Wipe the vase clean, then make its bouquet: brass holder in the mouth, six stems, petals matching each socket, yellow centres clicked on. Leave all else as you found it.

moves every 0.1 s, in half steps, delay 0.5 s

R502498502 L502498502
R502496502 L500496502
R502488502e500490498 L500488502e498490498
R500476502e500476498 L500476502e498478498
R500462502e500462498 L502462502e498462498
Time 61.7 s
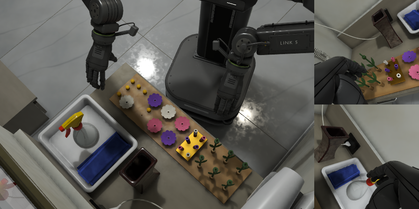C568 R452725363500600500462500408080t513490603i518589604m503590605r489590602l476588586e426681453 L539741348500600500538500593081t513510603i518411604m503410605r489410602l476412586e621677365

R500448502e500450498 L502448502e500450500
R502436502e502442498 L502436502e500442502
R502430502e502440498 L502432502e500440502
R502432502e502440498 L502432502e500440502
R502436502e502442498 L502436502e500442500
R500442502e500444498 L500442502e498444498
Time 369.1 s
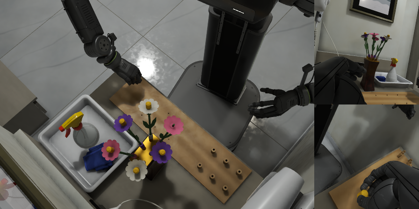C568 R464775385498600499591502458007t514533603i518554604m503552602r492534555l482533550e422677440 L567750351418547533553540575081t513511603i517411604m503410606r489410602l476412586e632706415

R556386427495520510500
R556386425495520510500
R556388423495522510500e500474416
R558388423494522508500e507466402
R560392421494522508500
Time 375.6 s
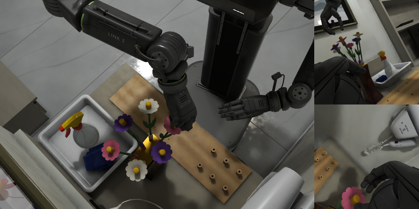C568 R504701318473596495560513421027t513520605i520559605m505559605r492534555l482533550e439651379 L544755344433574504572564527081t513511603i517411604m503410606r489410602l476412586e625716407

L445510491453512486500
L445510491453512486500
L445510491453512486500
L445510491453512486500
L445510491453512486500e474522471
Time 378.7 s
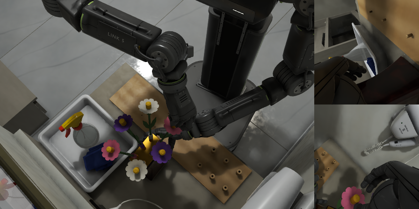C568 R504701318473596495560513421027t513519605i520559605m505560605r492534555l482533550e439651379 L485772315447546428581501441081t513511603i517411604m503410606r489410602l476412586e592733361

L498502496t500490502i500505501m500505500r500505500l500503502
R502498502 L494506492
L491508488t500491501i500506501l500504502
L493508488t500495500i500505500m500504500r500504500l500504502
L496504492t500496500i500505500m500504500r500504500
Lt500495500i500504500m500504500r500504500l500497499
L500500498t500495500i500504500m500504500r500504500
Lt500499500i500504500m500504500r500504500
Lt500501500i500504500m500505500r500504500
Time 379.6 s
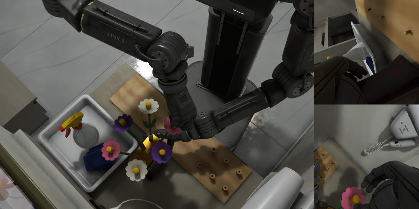C568 R504701318473596495560513421027t513519605i520559605m505560605r492534555l482533550e439651379 L484773313447546428581501441070t513500605i517419606m503415606r489416603l477417588e591733359

Li500504500m500505500r500504500
Li500504500m500505500r500504500
Li500504500m500505500r500504500
Li500504500m500505500r500504500
Li500505500m500505500r500504500
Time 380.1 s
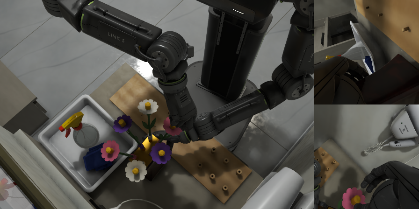C568 R504701318473596495560513421027t513519605i520559605m505560605r492534555l482533550e439651379 L483774313447545428581500441062t513498604i517425605m503421605r489422602l477414587e590733358

Lm500505500r500505500
Li500499500m500505500r500505500
Lt500486500i500505499m500502499r500506500l500501501
Lt501471497i500513498m500505498r500503499l500502501
Rt504501500i501504500m500501501 Lt503460493i500519497m500508498r500505499
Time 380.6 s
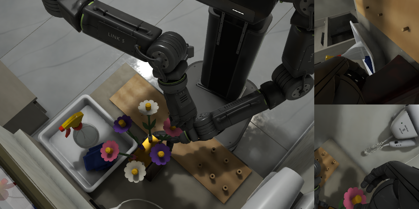C568 R504701318473596495560513421027t513519605i520559605m505560605r492534555l482533550e439651379 L483774312447546428581501441056t513499604i517431606m503430606r489429602l477415587e590733358

Rt523512498i502520500m500510502r500500504l500500501 Li500518497m501509498
Rt540529488i502539493m500535501r498508529l499500513 Lt503462492i500521496m501512498
Rt539545474i501547484m499552492r494543545l493518534
Rt518551464i500537481m499549484r493580525l486555530
Rt496542468i500520486m499530484r494574501l484567507
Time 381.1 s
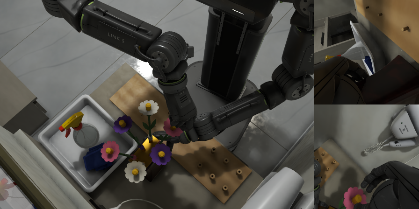C568 R504701318473596495560513421028t513519605i520560605m505560605r492534555l482533550e439651379 L483774312447546428581501441052t512496604i517432605m503431605r489431602l477417588e590733358

Ri500508492r500543485l488548491
Rt494508493i499500500m499503498r501511493l497515492
Rt497495505i495482514m499482511r501496503l499502498
Rt494482511i492454522m499443512r502465513l502482509
Rt485471510i494435517m501420484r505429497l509453506
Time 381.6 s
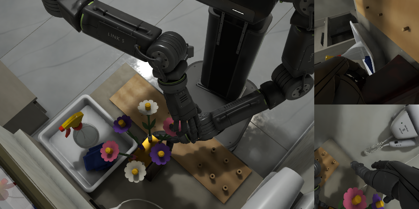C568 R504701318473596495560513421032t560570575i522613590m504616597r485592600l472567588e439651379 L483774313447546428581500441052t513496605i518432605m504431605r489431602l477417588e590733358

Rt475464501i498443505m502437461r506429467l515439481
Rt476469494i500468497m502471461r504457459l512455465
Ri501488497m501494481l508484468
Rt492490498i500497499m500499493
Rt497498498i500497499m500500498r500499495l501500496
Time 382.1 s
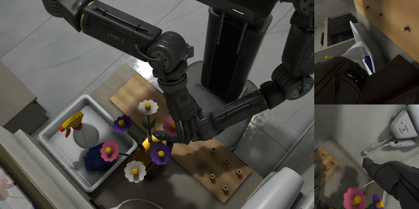C568 R504701318473596495560513421000t543569574i514573608m503565602r488576601l469577587e439651379 L483774313447546428581500441052t513496605i518432605m504431605r489431602l477417588e590733358

R500500500498500498500t499499499i500499500r500500496
R496502496492500494500t499500499
R494504494487502491500t499500499r500501498
R492504492485502489500t499500499
R491504490485502489500t499500499
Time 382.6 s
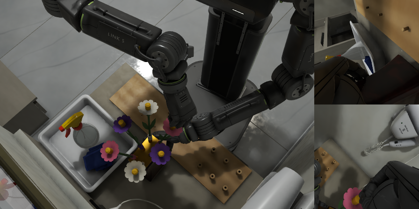C568 R504701318473596495560513421000t519537570i514541605m505536563r492533560l481533551e439651379 L483774313447546428581500441052t513496605i518432605m504431605r489431602l477417588e590733358

R491506490485502489500
R494504492487502491500
hold
hold
hold
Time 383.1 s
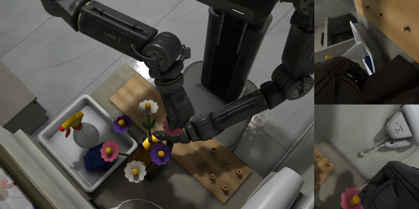C568 R503702317477597489560505420000t518537568i515540605m505536563r492534555l482532550e437653381 L483774313447546428581500441052t513496605i518432605m504431605r489431602l477417588e590733358

R502500502
hold
hold
R504506504498500504500
R506512506496500506500
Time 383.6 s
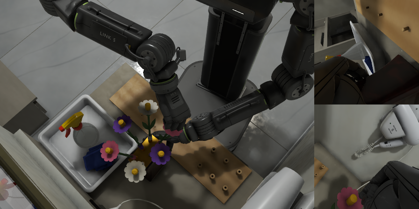C568 R502702315482597483559497420000t517537568i515540605m505536563r492534555l482532550e434657384 L483774313447546428581500441052t513496605i518432605m504431605r489431602l477417588e590733358

R504520506e504504496
R498524502
R494524500
R494522500
R494520500
hold
Ri499503501
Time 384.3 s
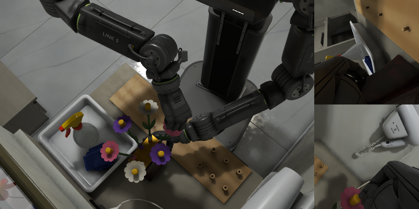C568 R502705316479596482559497420000t517537568i515540605m505536563r492534555l482532550e435657384 L483774313447546428581500441052t513496605i518432605m504431605r489431602l477417588e590733358

hold
Ri499505502 Li499522495m500513497r501506499l501500500
hold
hold
R500496502502502502500 L502498500500500500500
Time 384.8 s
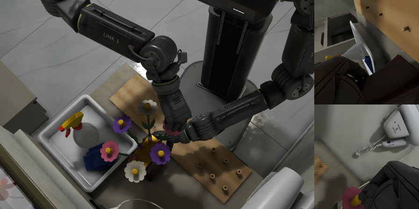C568 R502706316479596481560497420000t517537568i515537604m505536563r492534555l482532550e435658384 L483774313447546428581500441052t513495605i518432605m504431606r489430602l477417588e590733357

R508474502i499505501
R509456489506506498500 Ll500502501
R509442474508510496500i500502501 L502498502
R495448442516516491500
R479462413521522487500i499500500
R463488398523526485500i500499500e538496460
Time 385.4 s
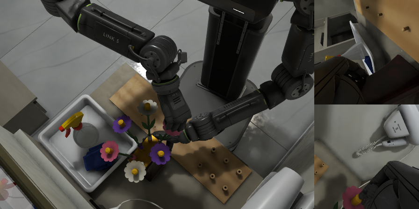C568 R502706316479596481559497420000t517537568i515540604m505536563r492534555l482532550e435658384 L483774312448546428581500441052t513495605i517432605m503431605r490430602l478416588e590733357

R457510404523524485500e538508462 Le496498502
R462530434517518489500
R470540466510512491500
R483532487504508496500
hold
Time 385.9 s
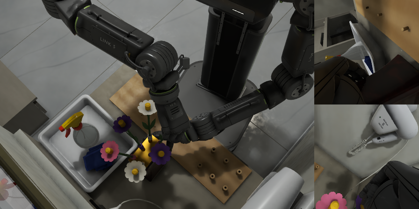C568 R500697304484599495550503413000t517537568i514541605m505536563r492534555l482532550e440653377 L483774312448546428581500441052t513496605i517432605m503431605r490431602l478417588e590733358

hold
hold
hold
R498506504
R496514506
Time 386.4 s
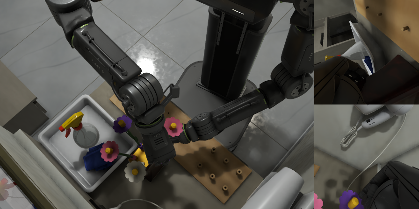C568 R494703295490599504542508410000t517537568i514541605m505536563r492534555l482532550e443656374 L483774312448546428581500441052t513496605i517432605m503431605r490431602l478417588e590733359

R494520508
R494522508
R494522508
R494522508
R494522506
R496514504 Ll499501500
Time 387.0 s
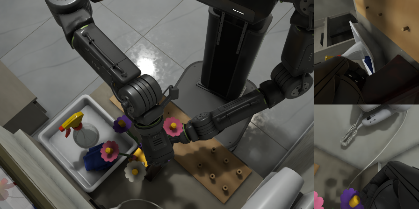C568 R493705296490599504542508409000t517537568i514541605m505536563r492534555l482532550e443657375 L483774312448546428581500441052t513496605i517432605m503431605r490431602l478417588e590733359

R500496498
R504474492 Ll499499500
R499454482504504496500 Ll500510504
R490440470505508490500
R460446454509514481500 Ll500499500
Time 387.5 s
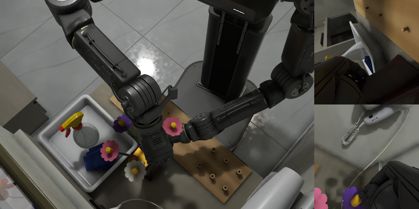C568 R493706297490599503542507409000t517537568i515540604m505536563r492534555l482532550e442659376 L483774313447546428581500441051t513495605i517432605m503431605r490431602l478418589e589733358

R429462442511520473500e513500489 Lm500511498r501506500l500501500
R411488439512522469500e513514487
R411512449510520471500 Li500520496l500501500
R432530470507516480500
R459540490505510488500
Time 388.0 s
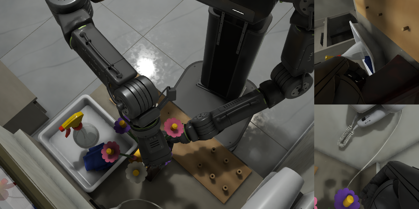C568 R491699292495600507539508408000t517537568i514540605m505536563r492534555l482532550e444656374 L483774312448545428581500441051t513496604i517433605m503432605r490432602l477423591e590733359

R482532501502506494500
hold
hold
hold
hold
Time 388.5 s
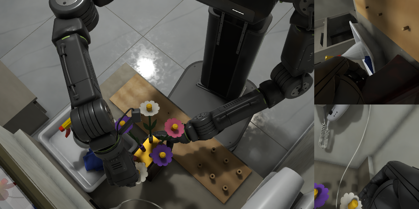C568 R477701283513598513529509405000t517537568i514540605m505536563r492534555l482532550e446660372 L483774312448545428581500441052t514497604i517433605m503433605r490432602l477422590e590733359

R504508502502500502500 Lt501461492m501510498r500505499
R508514502
R508522504
R508522508
R505522510
R503522510
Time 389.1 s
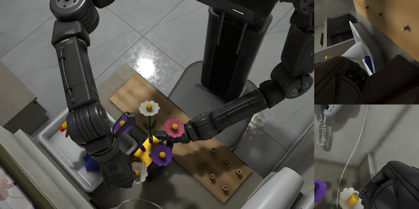C568 R476703284515598513528509404000t517537568i514540605m505536563r492534555l482532550e446662372 L483774312447545428581500441052t514497604i517433605m503433605r490432602l477421590e590733359

R501520510 Lt501461492l499499500
R502514506
R502498500
R500478492 Lr500505500l499498499
R493458490500500498500
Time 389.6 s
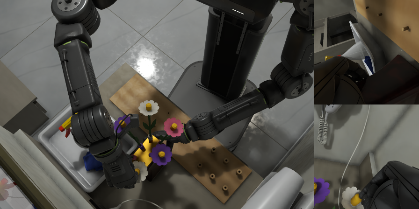C568 R477706284514598514528509404000t517537568i515540605m505536563r492534555l482532550e446663372 L483774313447545428581500441052t513497604i518433605m503432605r490432602l477421590e590733359

R486444493496500494500i499502501
R465442512491502488500i500501500e471482524
R440452531489504481500i500499500
R417470555485506473500i500501500
R406488569482506469500
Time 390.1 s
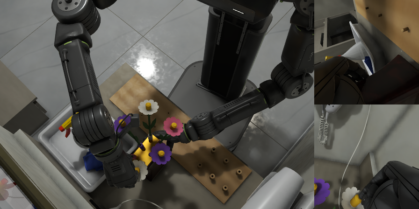C568 R477705284514598514528510404000t517537568i515540605m505536563r492534555l482532550e446663372 L483774313447545428581500441052t513497604i518433605m504432605r490432602l477418589e590733359

R416510571482504471500i500501500
R433526564487504477500i500499500
R462536546491502484500i500498500
R488538529493502490500i500499500
R501530514i500501500
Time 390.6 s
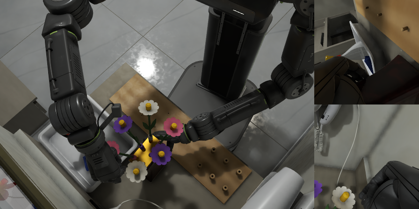C568 R469696286523597508526502404000t517537568i515539604m505536563r492534555l482532550e439662378 L483774312447546428581500441052t513497604i518433605m504432606r490432603l477418589e590733359

hold
R504506502500500498500i500501500
Ll500499499
Ri500501501
hold
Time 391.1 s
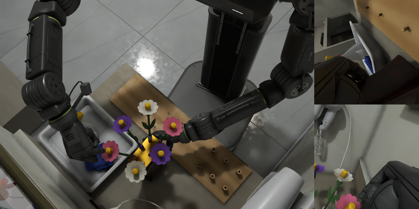C568 R457702298538592498523488403000t517537568i515539604m505536563r492534555l482532550e429672395 L483774313448546428581500441052t513497604i518433605m504432606r490432603l477418589e590733359

R502498502
Re500492498
hold
R504498502
R504498502
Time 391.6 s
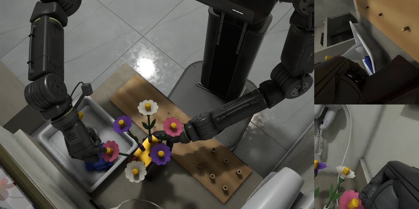C568 R457703298539592497523488403000t517537568i515539604m505536563r492534555l482532550e429673395 L483774313448546428581500441052t513497604i518433605m504432606r490432603l478418589e590733359

Ri500501500
hold
Ri499500500
Ri500498500
R502502504
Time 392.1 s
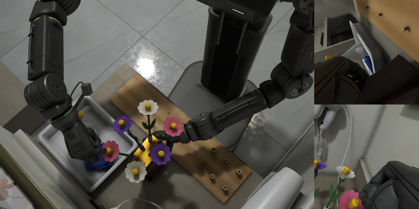C568 R457703298539592497523488403000t517537568i515540604m505536563r492534555l482532550e429671395 L483774313448545428581500441052t513497604i518433605m504432606r490432603l478418589e590733359

R500510508i500501500
R503518510498500498500i500501500
R505522510
R508524508
R510524505 Lt502461492r501505499l498498499
R510522503
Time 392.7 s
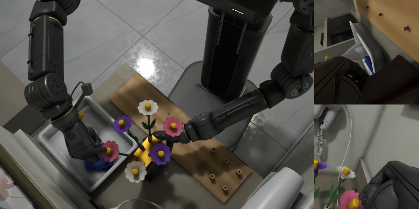C568 R457703298539592497523488403000t517537568i515538604m505536563r492534555l482532550e429672396 L483774313448546428581500441052t513497604i518433605m504432606r490432603l478418589e590733359

R508522504
R502510502
R494492498i499503501
R488474499500500502500i499504501
R486454505494500502500
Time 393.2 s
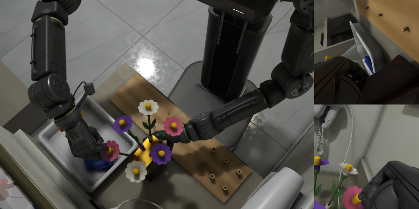C568 R458706299540591496522486404000t517537568i515537604m505536563r492534555l482532550e428674397 L483774313448545428581500441052t513497604i518433605m504432606r490432602l477417589e590733359

R491444524486498503500
R505448552478494503500i500502501
R516462573470492506500 Ll500498499
R527478591464490506500e466508606
R533498592462488506500e472514612
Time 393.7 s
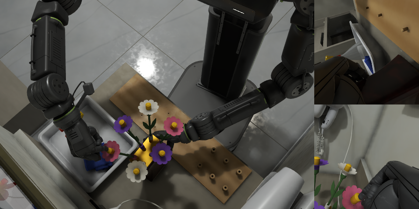C568 R457704299540592496523486404000t517537568i515538604m505536563r492534555l482532550e428673397 L483774312448546428581500441052t513497604i518433605m504432605r490432602l477417588e590733359

R537514586464490506500 Ll500502501
R535528564472492503500
R530536538482494501500
R523534517490496501500
hold
